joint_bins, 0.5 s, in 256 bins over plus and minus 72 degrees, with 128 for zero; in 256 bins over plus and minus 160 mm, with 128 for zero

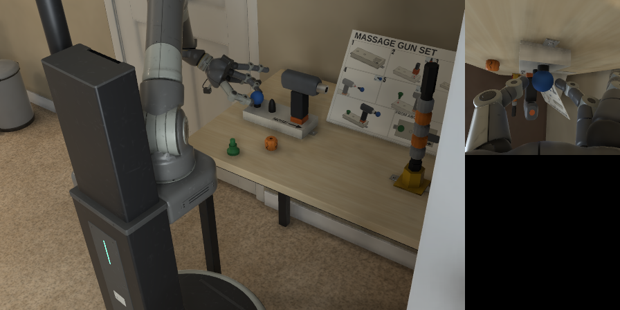R joints -39 45 3 98 -85 94 28, 568 156 75, 30 -80 -52, 94 35 0, 52, tips 0 -39 176, 30 123 158, 0 35 178, -30 124 157. Torso joints 638. Base. Camera -614 -918 992, 57 57 -59, 68 -73 -6

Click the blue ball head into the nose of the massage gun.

129 128 128 129 128 127 129 39 128 142 123 128 122 134 128 106 119 128 122 133 128 128 128 128
